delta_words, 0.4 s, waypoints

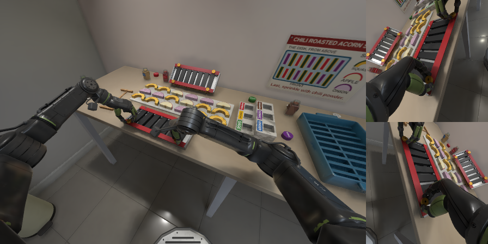R -27 459 366, 1 100 -1, -34 1 94, 18, tips 15 30 124, 24 62 125, 6 63 125, -10 43 56, -22 41 51. L -275 463 490, 0 100 -1, -94 0 -35, 19, tips 16 -29 124, 23 -62 125, 6 -63 125, -10 -43 56, -22 -42 51. Base. Head 0 44. Camera 512, 0 70 72, 100 0 0

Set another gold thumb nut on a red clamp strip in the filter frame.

R up 10 cw 2 open 16t500491500i500510500m500510500r500499502l501500501 L right 1 up 10 near 1 cw 2 open 17t500509500i500489500m500489501r500501502l500501501 B500500500
